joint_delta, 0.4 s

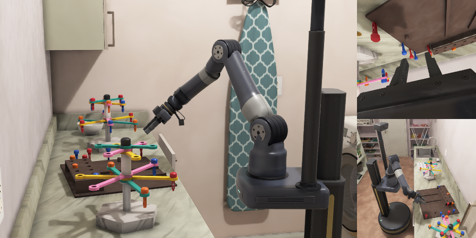R joints 49 43 80 60 48 -99, 544 -339 160, 72 15 -68, -20 98 1, 38. Torso joints 594. Base. Camera 400 1821 633, 0 -98 -19, -100 0 0

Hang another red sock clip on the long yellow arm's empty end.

R545650303504575489500 B500500500
